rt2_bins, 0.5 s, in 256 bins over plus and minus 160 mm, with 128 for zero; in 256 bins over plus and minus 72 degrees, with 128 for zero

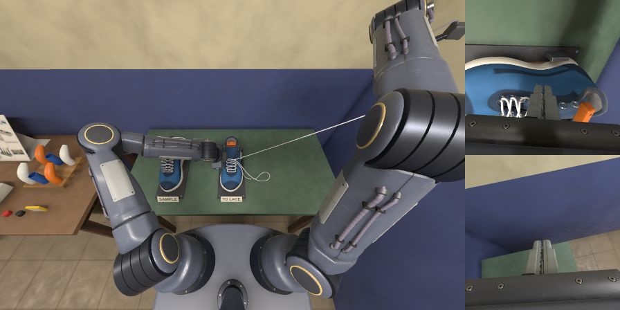R 439 -481 532, -9 -63 -77, -99 14 0, 3. L 500 50 138, 43 -20 -88, 90 7 43, 2. Base. Head 0 54. Camera 47 -1 804, 59 0 -81, 0 -100 0

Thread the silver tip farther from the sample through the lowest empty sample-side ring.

0 128 128 128 128 128 128 255 107 177 109 139 154 150 255 128 128 128 128 128
